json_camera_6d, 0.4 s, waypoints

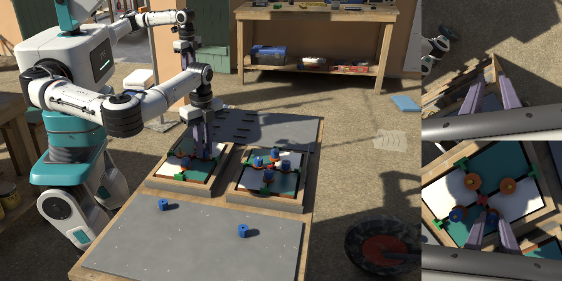R -20 35 1164, 5 87 49, 82 -31 48, 24. L -92 -285 1628, 5 88 48, 63 -40 66, 29. Camera 659, -4 -87 -48
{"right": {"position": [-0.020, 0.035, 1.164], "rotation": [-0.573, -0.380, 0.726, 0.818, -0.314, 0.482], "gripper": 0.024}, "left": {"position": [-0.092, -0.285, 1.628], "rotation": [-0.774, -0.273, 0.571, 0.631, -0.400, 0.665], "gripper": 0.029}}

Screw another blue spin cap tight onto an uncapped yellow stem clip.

{"right": {"position": [-0.020, 0.035, 1.164], "rotation": [0.288, -0.477, 0.830, 0.957, 0.103, -0.272], "gripper": 0.000}, "left": {"position": [-0.092, -0.285, 1.628], "rotation": [-0.775, -0.272, 0.570, 0.630, -0.400, 0.665], "gripper": 0.029}}
